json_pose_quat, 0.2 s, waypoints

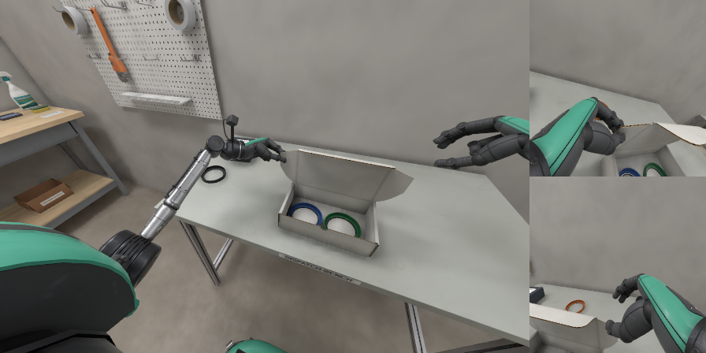R 535 -185 1154, 34 60 -72, 93 -11 35, 40, tips 15 19 124, 24 74 125, 6 74 125, -10 40 67, -22 39 59. L 582 166 1029, 1 -92 -40, -100 -1 1, 0, tips 15 -40 124, 24 -50 125, 6 -53 125, -10 -43 56, -22 -42 51. Base. Camera 115 33 1358, 70 31 -64, 38 -93 -3
{"right": {"position": [0.535, -0.185, 1.154], "rotation": [0.096, -0.651, -0.660, -0.362], "gripper": 0.040, "thumb": [0.015, 0.019, 0.124], "index": [0.024, 0.074, 0.125], "middle": [0.006, 0.074, 0.125], "ring": [-0.010, 0.040, 0.067], "little": [-0.022, 0.039, 0.059]}, "left": {"position": [0.582, 0.166, 1.029], "rotation": [0.386, 0.597, -0.587, 0.388], "gripper": 0.000, "thumb": [0.015, -0.040, 0.124], "index": [0.024, -0.050, 0.125], "middle": [0.006, -0.053, 0.125], "ring": [-0.010, -0.043, 0.056], "little": [-0.022, -0.042, 0.051]}, "base": [0.000, 0.000, 0.000]}

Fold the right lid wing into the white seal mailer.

{"right": {"position": [0.547, -0.209, 1.146], "rotation": [0.184, -0.639, -0.647, -0.373], "thumb": [0.015, 0.020, 0.124], "ring": [-0.010, 0.041, 0.067], "little": [-0.021, 0.039, 0.059]}, "left": {"rotation": [0.386, 0.596, -0.588, 0.388], "thumb": [0.023, -0.079, 0.100], "index": [0.017, -0.026, 0.112], "middle": [0.005, -0.035, 0.114], "ring": [-0.010, -0.042, 0.056], "little": [-0.021, -0.041, 0.051]}}
